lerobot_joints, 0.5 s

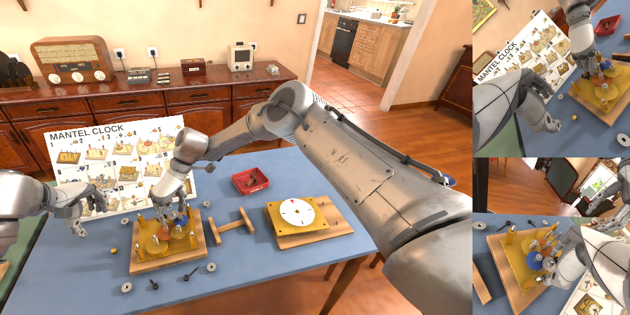R joints 93 23 -128 59 -1 56 63, 630 35 67, -1 3 -100, -53 85 3, 27, tips 14 20 134, 16 79 135, 7 47 79, -11 44 70. L joints 91 74 -113 129 34 -41 84, 591 218 159, 0 0 -100, -94 35 0, 60, tips 12 -12 134, 25 -89 136, 6 -89 136, -11 -89 131. Torso joints 726. Base. Camera 140 -23 638, 76 -23 -61, -28 -96 0
{"right_j1.pos": 92.6, "right_j2.pos": 22.9, "right_j3.pos": -127.9, "right_j4.pos": 59.3, "right_j5.pos": -1.4, "right_j6.pos": 55.9, "right_j7.pos": 63.4, "right_grip.pos": 26, "right_thumb_x.pos": 13.6, "right_thumb_y.pos": 20.2, "right_thumb_z.pos": 133.9, "right_index_x.pos": 16.1, "right_index_y.pos": 79.1, "right_index_z.pos": 135.2, "right_middle_x.pos": 7.2, "right_middle_y.pos": 46.7, "right_middle_z.pos": 79.0, "right_ring_x.pos": -10.8, "right_ring_y.pos": 43.6, "right_ring_z.pos": 70.5, "left_j1.pos": 90.7, "left_j2.pos": 74.2, "left_j3.pos": -113.4, "left_j4.pos": 129.1, "left_j5.pos": 34.1, "left_j6.pos": -41.0, "left_j7.pos": 83.9, "left_grip.pos": 58, "left_thumb_x.pos": 12.3, "left_thumb_y.pos": -12.5, "left_thumb_z.pos": 134.0, "left_index_x.pos": 24.5, "left_index_y.pos": -88.6, "left_index_z.pos": 135.6, "left_middle_x.pos": 6.4, "left_middle_y.pos": -89.3, "left_middle_z.pos": 135.8, "left_ring_x.pos": -11.4, "left_ring_y.pos": -89.1, "left_ring_z.pos": 131.1, "t1.pos": 726.3, "forward.pos": 0.0, "left.pos": 0.0, "turn_left.pos": 0.0}

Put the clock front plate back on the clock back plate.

{"right_j1.pos": 96.4, "right_j2.pos": 25.6, "right_j3.pos": -127.0, "right_j4.pos": 63.0, "right_j5.pos": -1.9, "right_j6.pos": 56.5, "right_j7.pos": 65.9, "right_grip.pos": 24, "right_thumb_x.pos": 14.3, "right_thumb_y.pos": 21.6, "right_thumb_z.pos": 134.1, "right_index_x.pos": 16.0, "right_index_y.pos": 79.2, "right_index_z.pos": 135.2, "right_middle_x.pos": 6.2, "right_middle_y.pos": 47.1, "right_middle_z.pos": 80.3, "right_ring_x.pos": -10.8, "right_ring_y.pos": 43.6, "right_ring_z.pos": 71.2, "left_j1.pos": 90.7, "left_j2.pos": 74.2, "left_j3.pos": -113.4, "left_j4.pos": 129.1, "left_j5.pos": 34.1, "left_j6.pos": -41.0, "left_j7.pos": 83.9, "left_grip.pos": 59, "left_thumb_x.pos": 12.4, "left_thumb_y.pos": -11.7, "left_thumb_z.pos": 134.0, "left_index_x.pos": 24.5, "left_index_y.pos": -87.9, "left_index_z.pos": 135.6, "left_middle_x.pos": 6.4, "left_middle_y.pos": -89.7, "left_middle_z.pos": 135.7, "left_ring_x.pos": -11.4, "left_ring_y.pos": -89.2, "left_ring_z.pos": 131.2, "t1.pos": 726.3, "forward.pos": 0.1, "left.pos": -0.1, "turn_left.pos": 0.0}
